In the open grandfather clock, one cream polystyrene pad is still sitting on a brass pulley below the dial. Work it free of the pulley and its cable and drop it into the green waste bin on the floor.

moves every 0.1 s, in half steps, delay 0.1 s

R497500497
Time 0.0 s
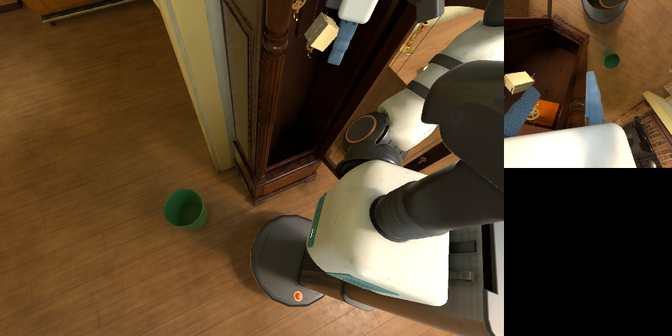C567 R537574335500600500465500406096e596549332

R497502499
R497510499e501512502
R497518499e500522500
R499526498e500530500
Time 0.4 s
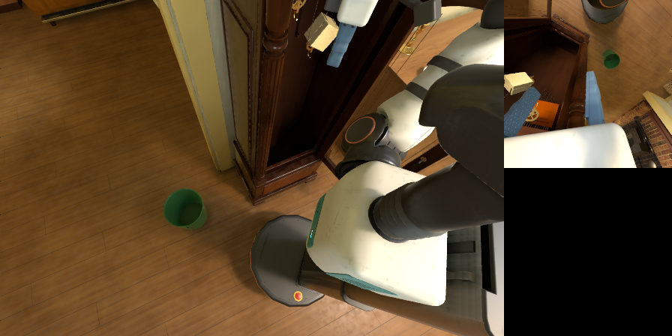C567 R537577335500600500465500406096e596552333

R499536496e501536502
R497544497e502542506
R497550499e502548510
R497548499e501546508
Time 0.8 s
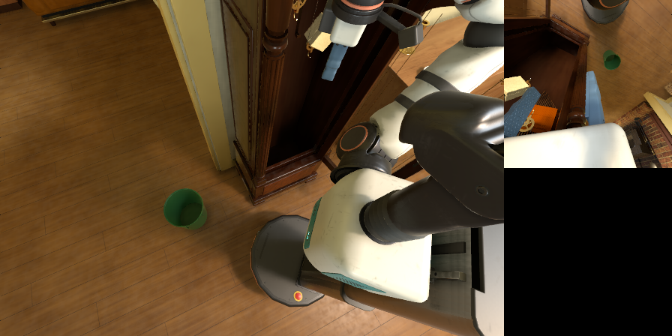C567 R537587335500600500465500406096e596561334

R497542499e501542502
R499540496e501542502
R499538496e501540502
R497538499e499540503
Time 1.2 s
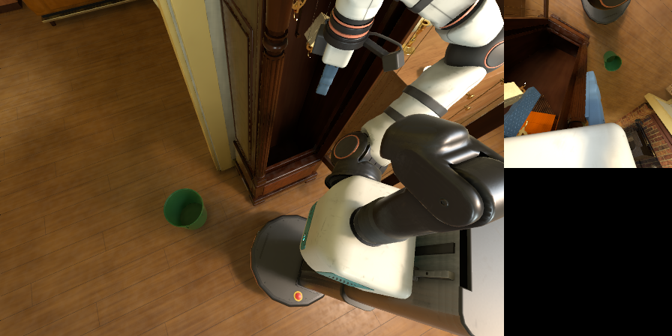C567 R537596335500600500465500406096e596570334

R497538499e498540501
R497540499e501542502
R499542496e501542504
R499540496e501542504
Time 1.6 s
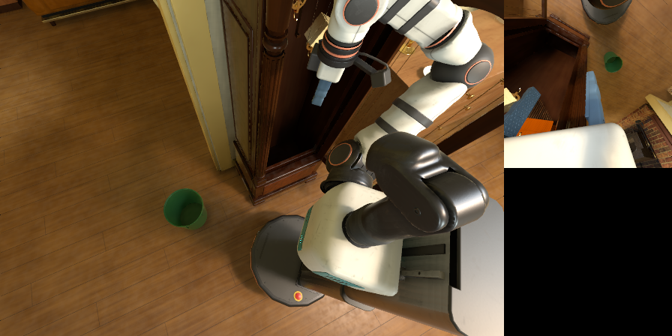C567 R537605335500600500465500406096e596579334

R497536499e500540500
R497538499e498542501
R497542499e501544502
R497542499e501544502
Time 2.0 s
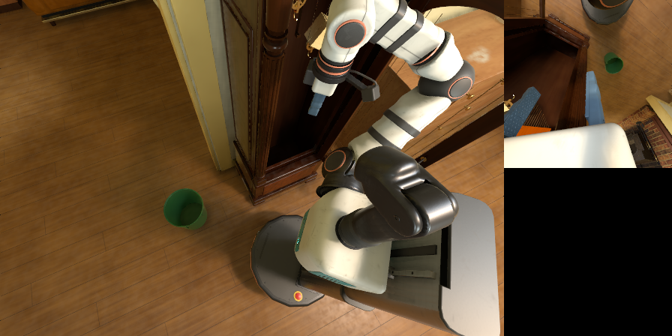C567 R537615335500600500465500406096e596588334

R499544498e501544504
R499542496e501542502
R497538497e500540500
R497536499e498540501
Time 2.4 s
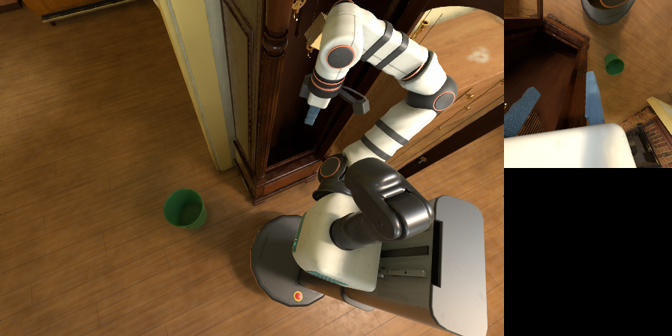C567 R537623335500600500465500406096e596597334

R499540498e501542502
R499542498e501544504
R497540499e499542503
R497536499e497538499
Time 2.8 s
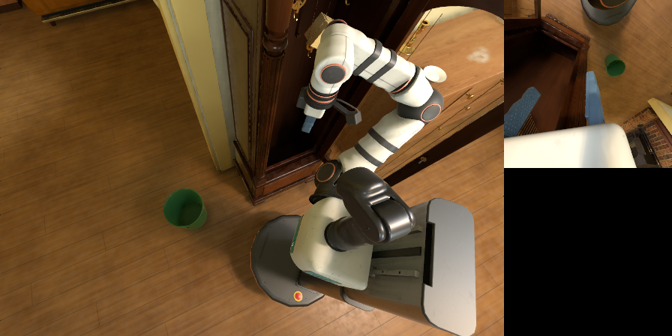C567 R537633335500600500465500406096e596607334

R497528499e497534493
R499518498e499524496
hold
hold
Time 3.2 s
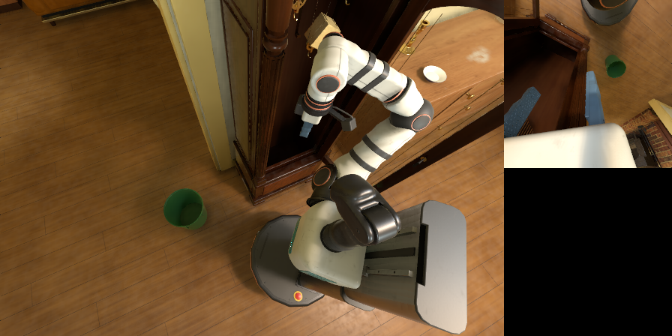C567 R537637335500600500465500406096e596612332

R497502497
hold
hold
hold
R497504499
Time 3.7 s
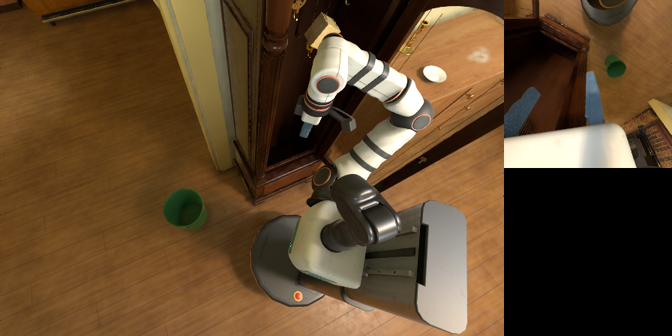C567 R537637334500600500465500406096e596611332

R497510499e499512503
R497520499e500524500
R499528498e500532500
R499536498e501538502
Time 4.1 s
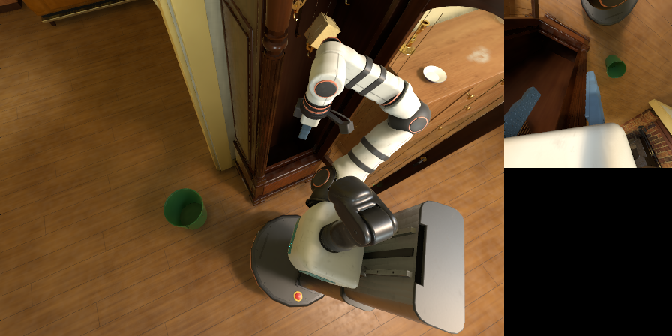C567 R537641335500600500465500406096e596616333

R497544499e502544506
R497552499e502548510
R499550498e501548508
R499542498e501544502
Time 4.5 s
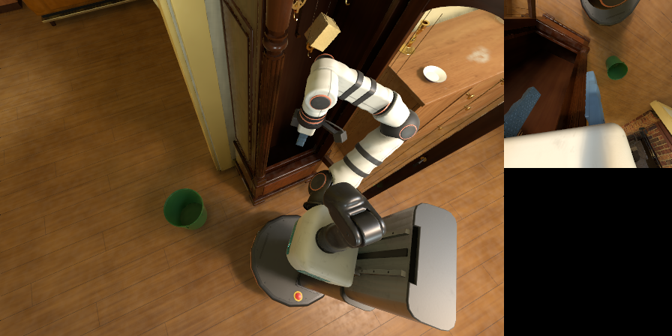C567 R537652335500600500465500406096e596626334

R497540499e501542502
R497540499e499540503
R499540498e501540502
R499538498e500540500
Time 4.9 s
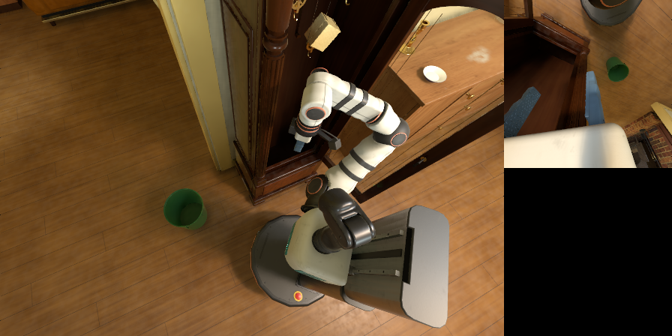C567 R537661335500600500465500406096e596635334

R499540498e500542500
R497542499e501544502
R497542499e501544502
R497544499e501544502
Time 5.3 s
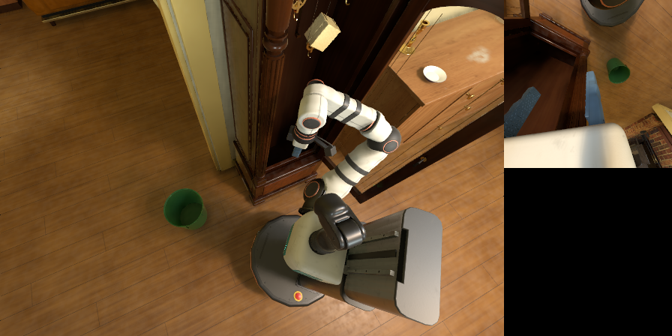C567 R537672335500600500465500406096e596645334

R499544498e501544502
R499542498e501542502
R499540498e501542502
R497540499e500540500
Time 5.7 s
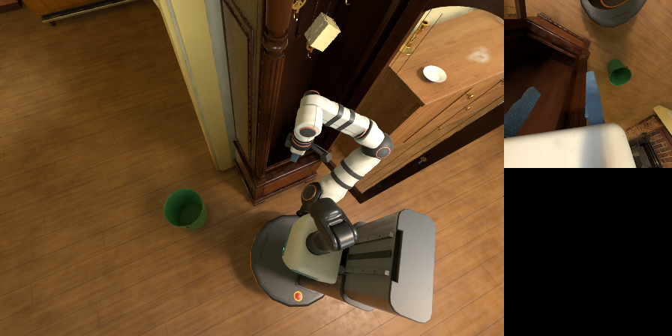C567 R537680335500600500465500406096e596654334

R497542499e501542502
R499538498e500540500
R499540498e501542502
R497542499e501542502
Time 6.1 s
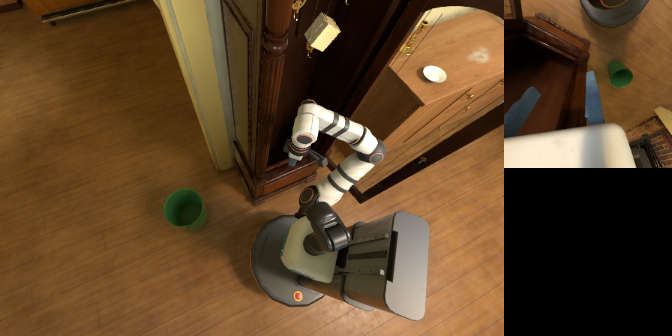C567 R537689335500600500465500406096e596663334

R497540499e500542500
R499536498e499540498
R499532498e499536496
R497524499e499530496
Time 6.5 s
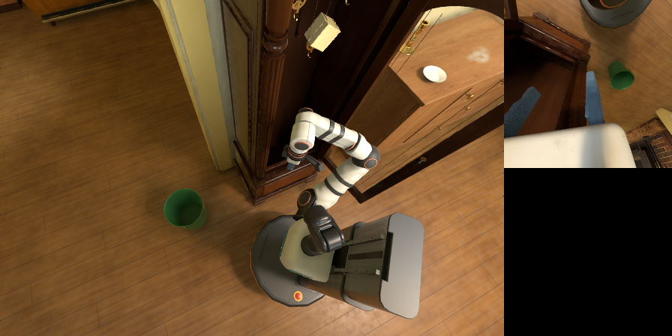C567 R537698335500600500466500406096e596672333

R497514499e499518498
hold
hold
hold
hold
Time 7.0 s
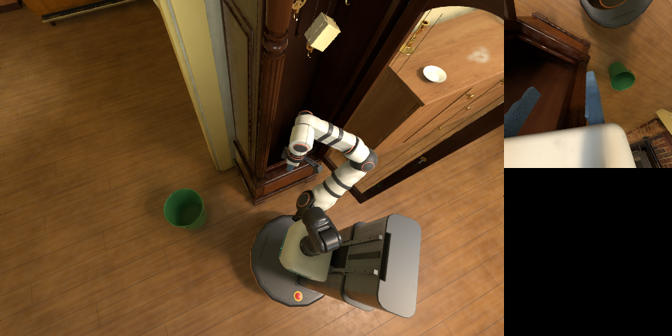C567 R537699335500600500465500406096e596674332

R496496491493504503500
R493490483484508508500
R494482479477510511500
R493474477470512512500
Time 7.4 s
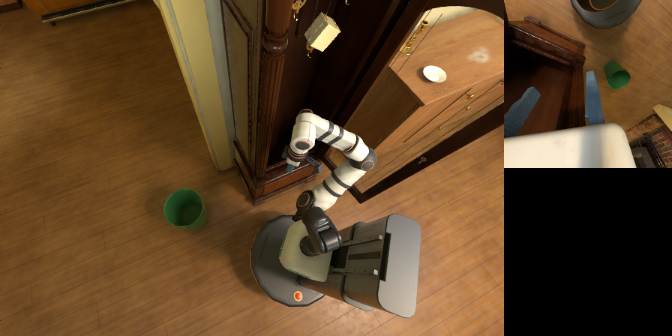C567 R536697332494599489461488409096e596676335

R493470477468512511500
R496468478466512511500
R496466480466510511500
R497466482466510511500
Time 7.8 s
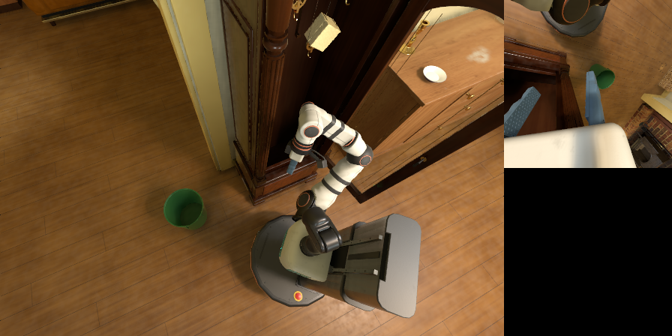C567 R535688327482591462455458421096e596680341

R497464482465508509500
R500462483465506509500
R500460485465506509500
R500460489465506509500
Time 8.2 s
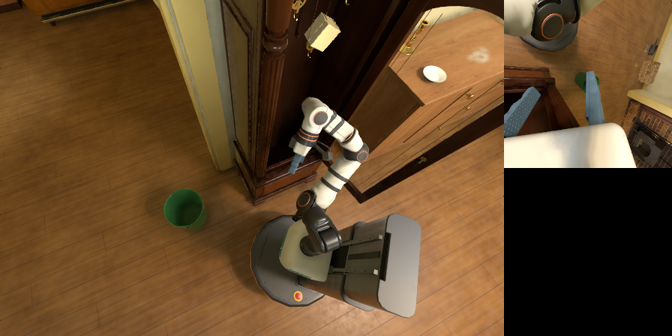C567 R535681324474578443454438436096e596685346

R500460489464506508500
R500458489464504508500
R501456491464502508500
R502456493464502508500
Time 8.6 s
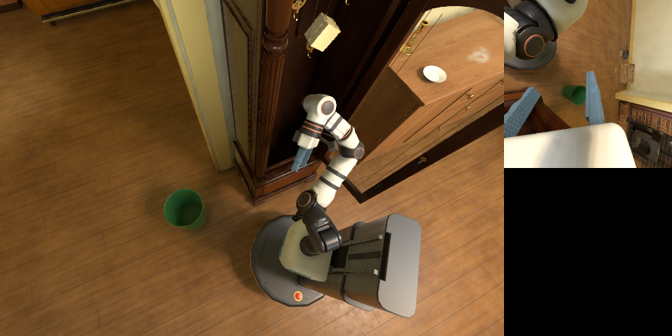C567 R536670322467555424457419460096e595691351

R504454494464502506500
R506452493464502506500
R507450495463502504500
R508448499463500499500
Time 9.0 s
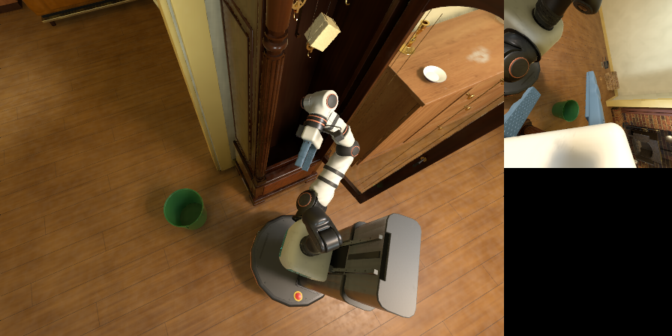C567 R537661321464534413459411483096e594697356

R511446502463500497500
R514444503463500497500
R516444507464500495500
R516442509464500490500
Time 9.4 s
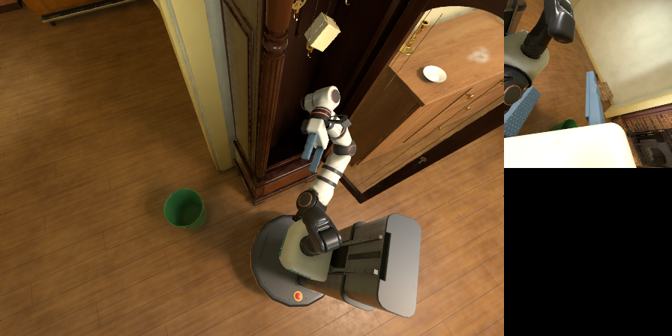C567 R541647322464506407455412511096e593700358

R519438510465502488500
R521436511465502488500
R522436513464502490500
R519436516465502492500
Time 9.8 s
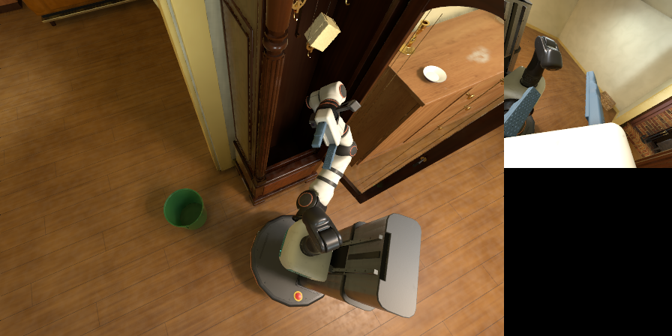C567 R546632326462484409448422535096e594700357

R518440519464500497500
R517444521462500502500
R514448525463498504500
R513452527464498506500
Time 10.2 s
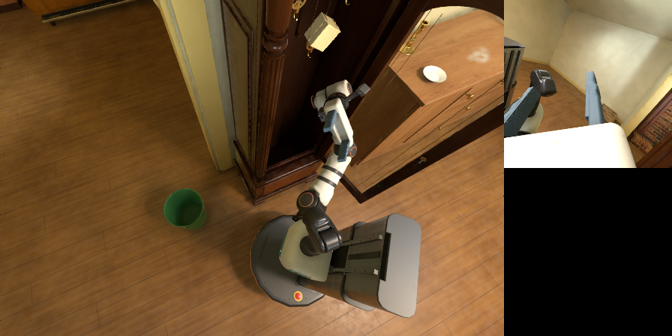C567 R550620331463459416447435555096e594703358

R512458530462496508500
R511462532463494510500
R508464531465494509500
R510466531465492509500
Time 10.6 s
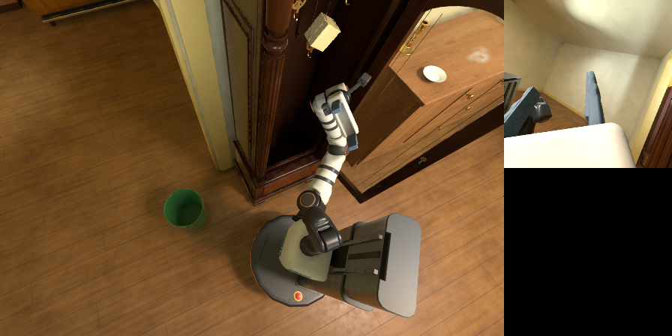C567 R553613338469438428448447567096e590710363

R510468531464492508500
R510468531466490507500
R511470528467488509500
R510472526466488507500
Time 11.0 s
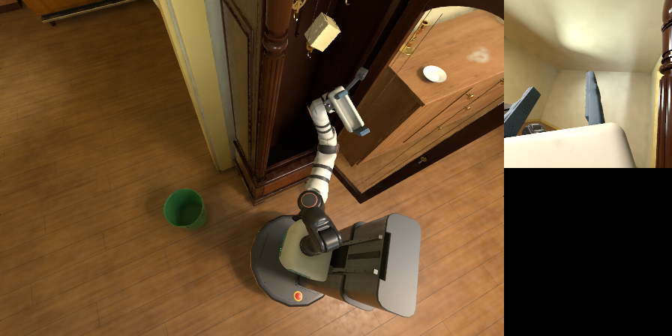C567 R556606345478419445444464575096e580717368

R509472524466486507500
R511472523466486507500
R512474521467484504500
R514474520467482504500
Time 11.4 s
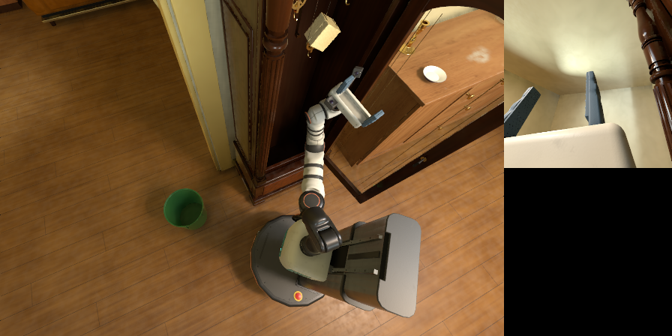C567 R559600351486407466436482575096e566719371

R514474520468484502500
R514474518470482501500
R516474519470482499500
R513474523469482497500
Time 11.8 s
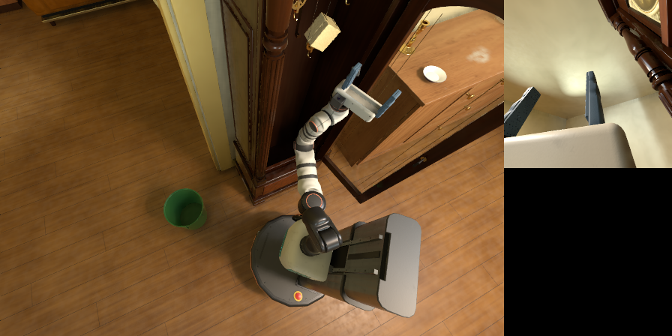C567 R563594357489401490424502565096e553715370

R514476525470480495500
R513478527471480492500
R514478529470480490500
R510480531472480489500
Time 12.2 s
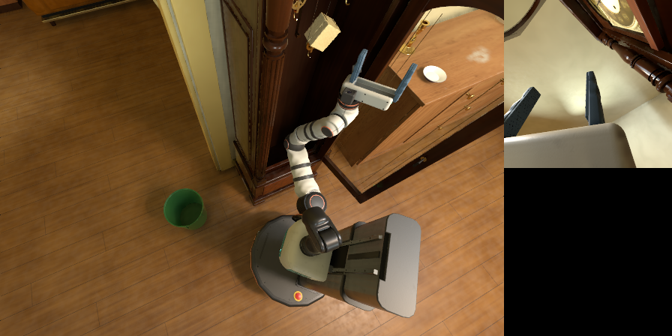C567 R565589363481402509415521549096e543704366

R507484529474480489500
R505488528474478489500
R503492525472478489500
R502496523473480491500
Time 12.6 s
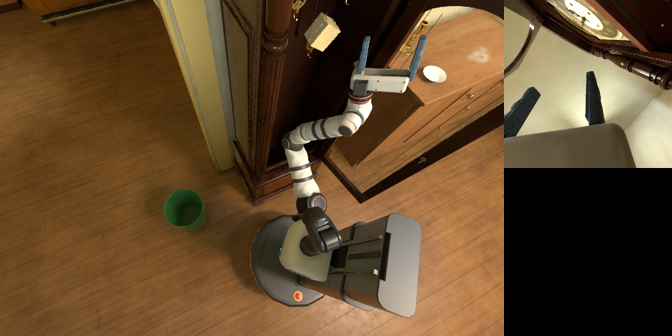C567 R566587369471407522411535530096e541692360

R502500516479484495500
R502502510486490497500
R500502506493496498500
hold
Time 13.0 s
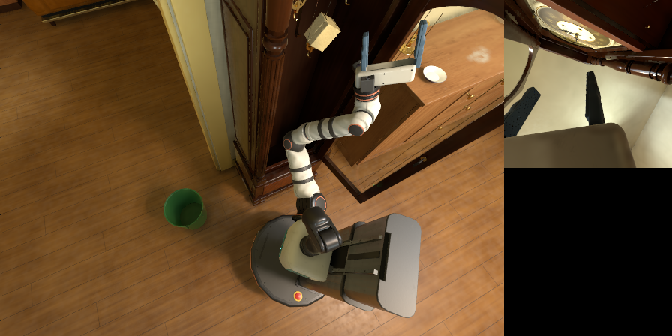C567 R566587372466411529410540518096e541688358

hold
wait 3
R499498496
hold
R499498496
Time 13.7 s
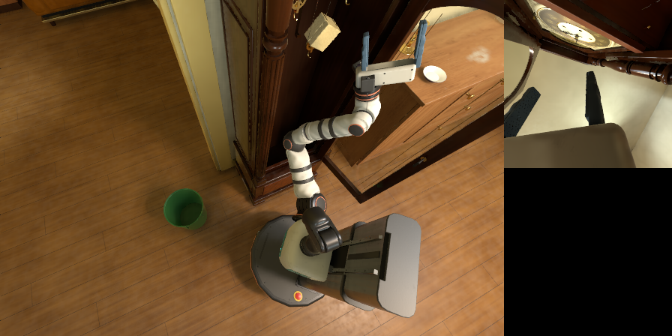C567 R566587372466411530410540518096e541688357

hold
hold
R498500505492494501500
R499504513481488501500
R498508518475484503500
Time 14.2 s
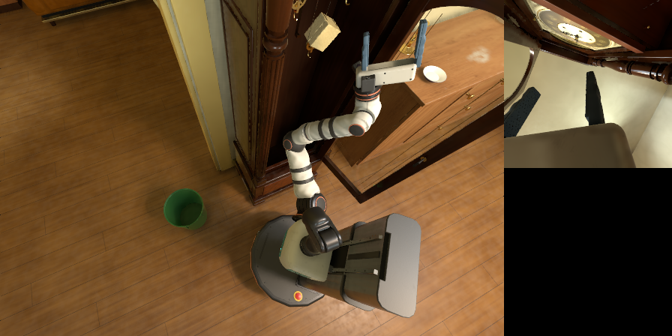C567 R566588373465413534409541511096e540686356

R498512518472482505500
R497514519469484508500
R496516517468486511500
R492518514468486511500
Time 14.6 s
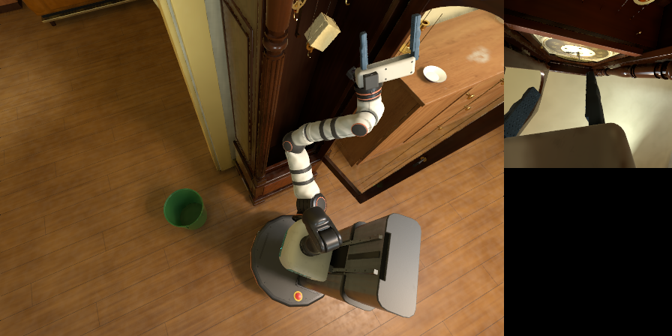C567 R566591378465420549407535490096e538683353

R490518513465488509500
R487520510465488509500
R483522507467488509500
R483524507465490509500
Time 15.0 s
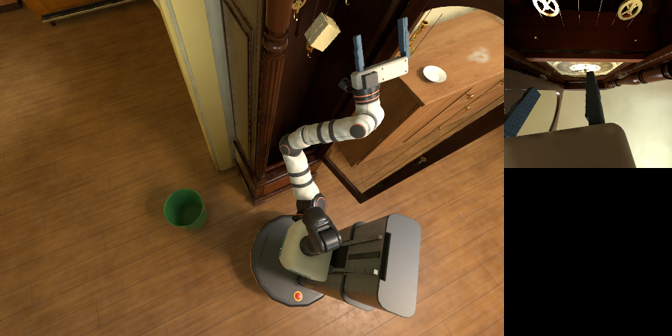C567 R564595380465430563406524474096e534680348

R483524505465490509500
R481524501467490509500
R479524502465492509500
R479524502465492509500
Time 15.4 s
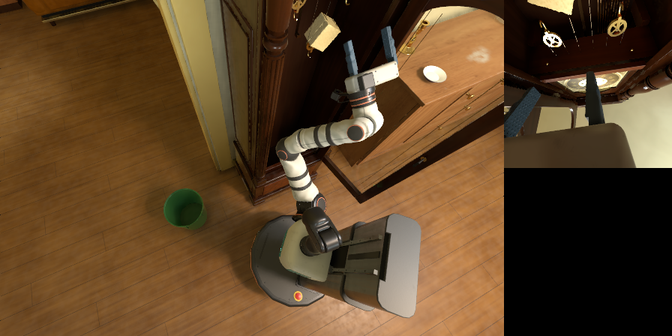C567 R560601381465446576408507462096e531676341

R478524500466492511500
R481524501466494513500
R482524503466496513500
R481522505465496514500
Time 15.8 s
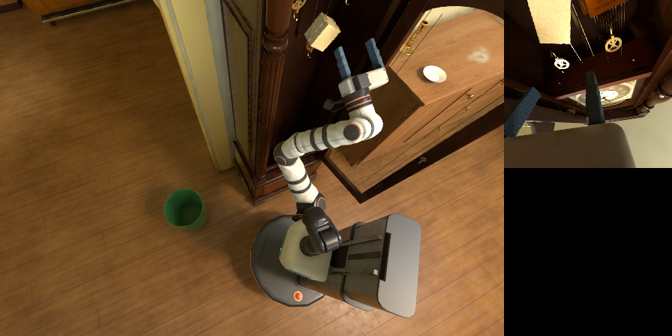C567 R556607382465464586410487458096e529674336

R481520505465498516500
R482520503467500515500
R482520503467502515500
R486518503468506517500
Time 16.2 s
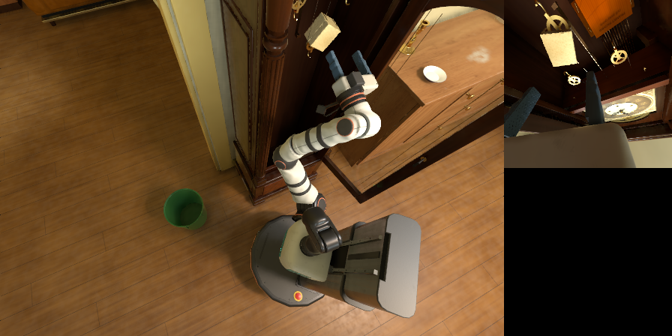C567 R552612383467484593414465464096e528672332

R486516503471506518500
R489514500477506513500
R493508498486504508500
hold
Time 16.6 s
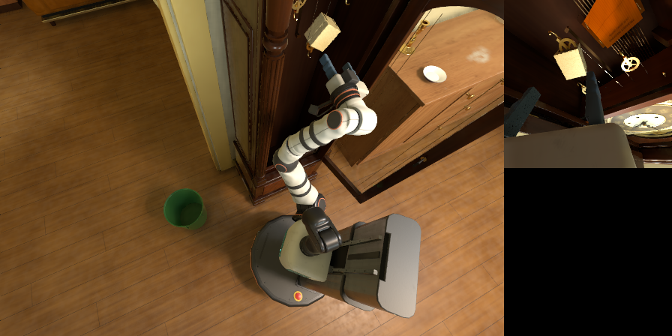C567 R550615384473500596418448477096e528671330

hold
R499500498
hold
R497500503
R490500534
